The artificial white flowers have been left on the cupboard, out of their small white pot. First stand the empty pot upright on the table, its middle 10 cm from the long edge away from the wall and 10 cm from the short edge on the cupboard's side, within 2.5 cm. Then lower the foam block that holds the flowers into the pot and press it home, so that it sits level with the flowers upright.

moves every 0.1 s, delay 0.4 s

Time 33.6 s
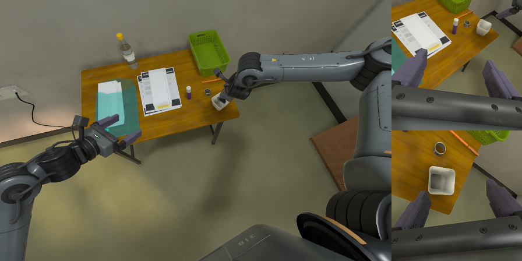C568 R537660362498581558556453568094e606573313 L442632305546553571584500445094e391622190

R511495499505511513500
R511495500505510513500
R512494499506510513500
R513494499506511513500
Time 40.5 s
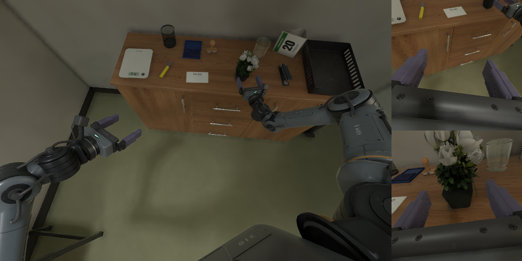C568 R569674391488510599599500512094e612603303 L442632305546553571584500445094e391622190

R497501522
R498500523
R497500522
R497500521
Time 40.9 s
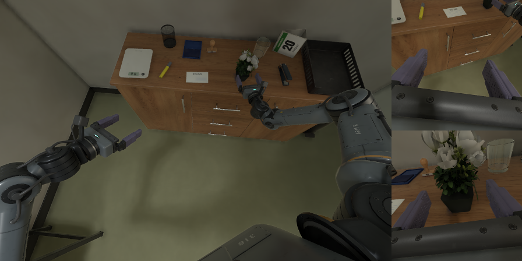C568 R569674394488510599599500512094e611603304 L442632305546553571584500445094e391622190

R498500520
R498500516
R499500512
R499501506
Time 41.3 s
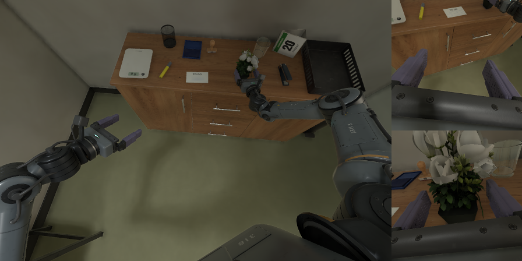C568 R567675404488510599599500512094e607605305 L442632305546553571584500445094e391622190

hold
hold
hold
R500499500500500500460
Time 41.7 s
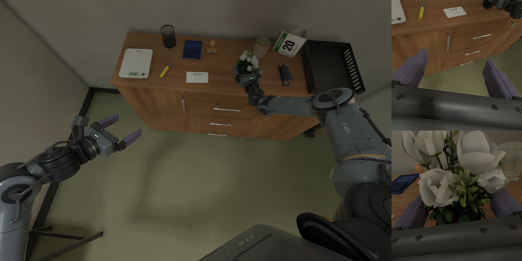C568 R566675412488510599599500512094e603606306 L442632305546553571584500445094e391622190

R500499500500500500460
R500500500500500500460
hold
R500500500500500500460
R500500500500500500490
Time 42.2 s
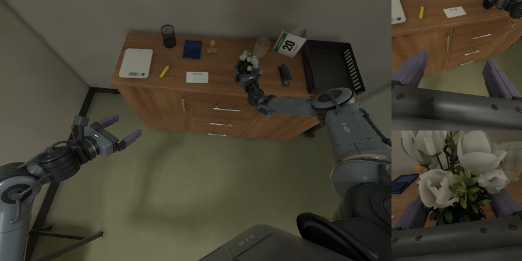C568 R566675412488511599599500512094e603606307 L442632305546553571584500445094e391622190

R500499499500500500490
R500492497500498500490
R500484494500496500500e513484501
R501480483500494500500e521479498
R502480470501493500500e528478492
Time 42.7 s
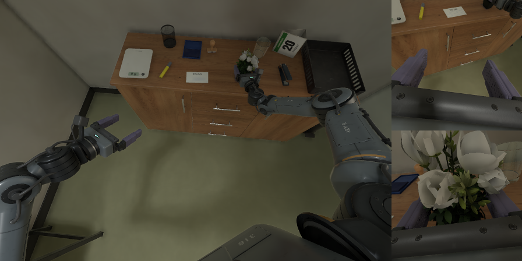C568 R566675412488511599599500512086e603606307 L442632305546553571584500445094e391622190

R503486459500491500500e532485486
R502491453500490500500e531491482
R495494451501490500500
R485496454501490501500
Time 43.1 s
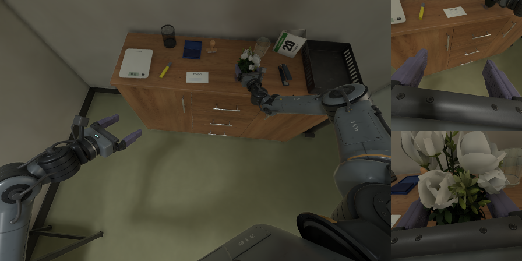C568 R566669408483511598599500517086e609601306 L442632305546553571584500445094e391622190

R471497463500490501500
R459499472500490500500
R451500480501490500500
R449500485500490500500
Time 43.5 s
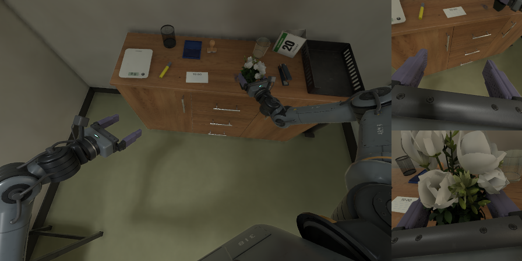C568 R566665388470511595595499530086e621595299 L442632305546553571584500445094e391622190

R448500488500490500500
R449500488500490500500
R450500487500490500500
R450500488500490500500
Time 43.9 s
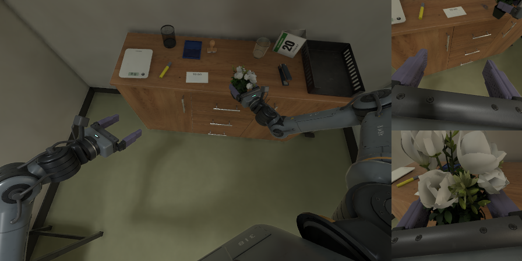C568 R553664376458511590591500542086e621596299 L442632305546553571584500445094e391622190

R449500488500490500500
R449501487500490500500
R450501487500491500500e475506511
R452500488500491500500
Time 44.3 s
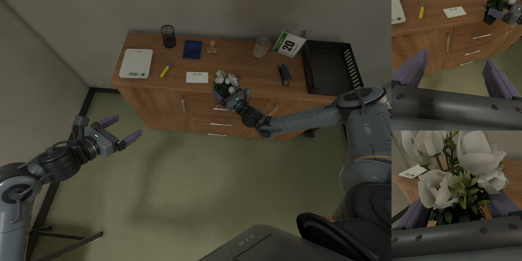C568 R528664369443511582582500557086e614600303 L442632305546553571584500445094e391622190

R458500490500492500500
R468500491499493500500
R482500495
R495500499500499500500
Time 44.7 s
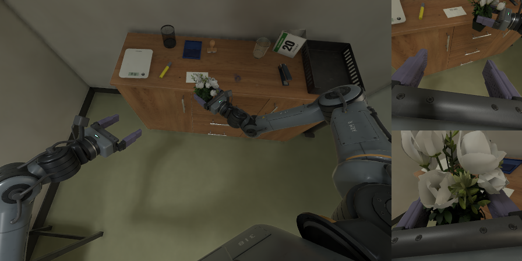C568 R505664364432510573573500568086e604603308 L442632305546553571584500445094e391622190

R501500500
hold
hold
R500500500 B500504505
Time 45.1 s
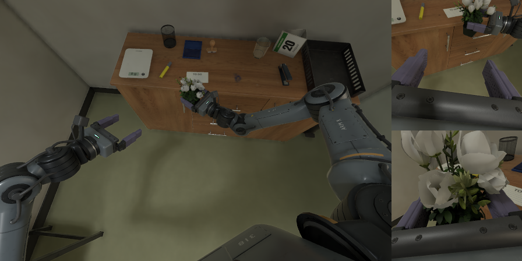C568 R491664360425511566566500575086e596605310 L442632305546553571584500445094e391622190

B501511513
B502520523
B503527532
B503534540
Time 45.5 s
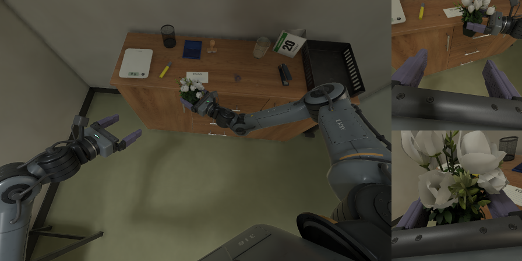C568 R491664360425511566566500575086e596605310 L442632305546553571584500445094e391622190

B503541548
B503547555
B503552562
B503557567
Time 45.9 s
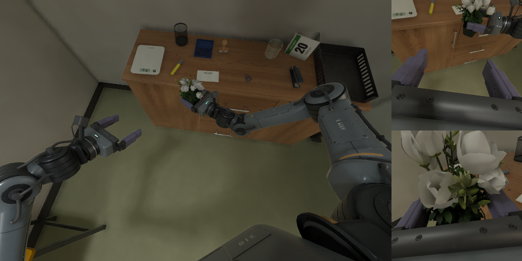C568 R491664360425511565566500575086e596605310 L442632305546553571584500445094e391622190

B503561572
B503564575
B503566578
B503568579
